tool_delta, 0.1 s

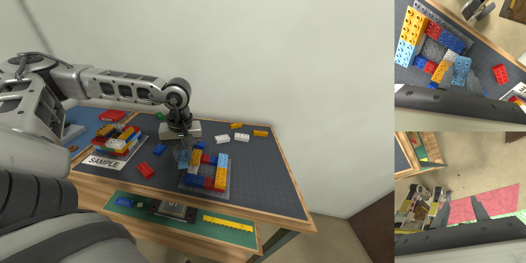R 434 223 -9, 0 100 0, 97 0 -24, 48. L -46 318 295, 0 100 0, -99 0 -11, 30. Base. Camera 406, 0 59 81, 100 0 0

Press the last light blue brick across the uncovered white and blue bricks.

R500500500 L522483501500500529470 B500500500
